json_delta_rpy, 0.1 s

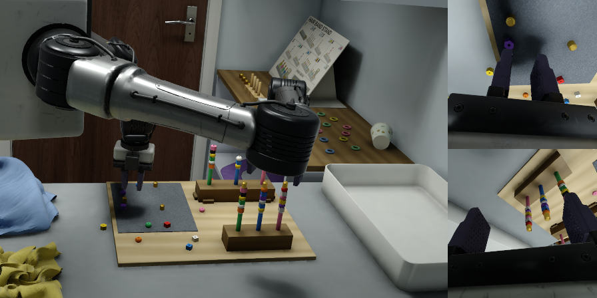R 491 -199 246, 0 0 -100, -70 71 0, 94. L 274 113 85, 0 0 -100, 92 -40 0, 26. Base. Camera -179 -1295 831, 41 82 -39, 91 -40 11

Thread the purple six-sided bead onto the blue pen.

{"left": {"position": {"x": -5.3, "y": 0.1, "z": -3.5}, "rotation": {"roll": 0.0, "pitch": 0.0, "yaw": -0.3}}}
